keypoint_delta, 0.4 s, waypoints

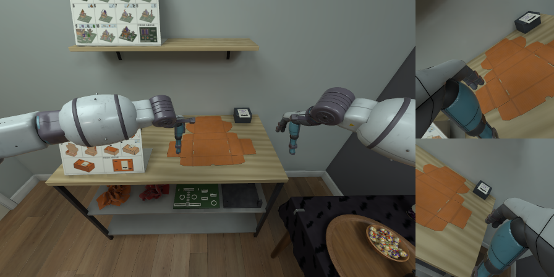R 336 452 535, 0 100 1, -1 -1 100, 119, tips 21 -14 152, 30 130 154, 6 130 155. L -131 497 584, 0 100 1, 1 1 -100, 119, tips 22 14 152, 30 -130 154, 6 -130 154. Base. Camera 707, 0 64 77, 100 0 0

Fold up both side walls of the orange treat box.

R499501508500500498499501498t500500500 L498503507501499499501501499 B504501500
